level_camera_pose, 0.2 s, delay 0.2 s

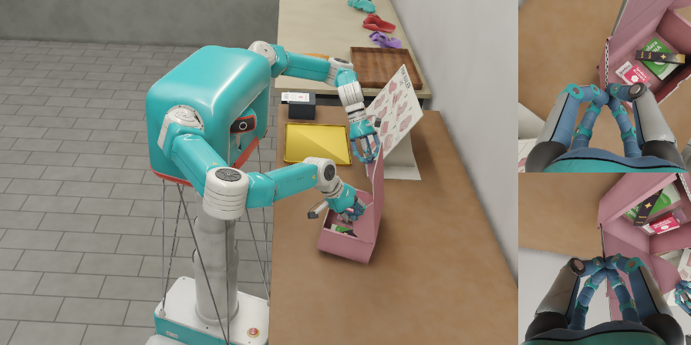R 285 978 1241, 56 80 22, 25 -41 88, 4, tips 0 -8 123, 9 0 122, 0 9 123, -6 0 116. L 373 981 1523, 32 81 -50, -29 -41 -86, 4, tips 0 11 122, 2 0 113, 0 -6 124, -11 0 122. Base. Camera 1174, 1 56 83, 100 -2 0
R571745560556580522525459588004t500500500i500500500m500500500r500500500 L593745631532581450471459414004t500500500i500500500m500500500r500500500 B500500500

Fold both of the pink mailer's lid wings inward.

R570746566560580499557458571000t500510494i488500493m500487493r502500502 L589747626549581466508458410000t500492496i503500505m500515491r511500494
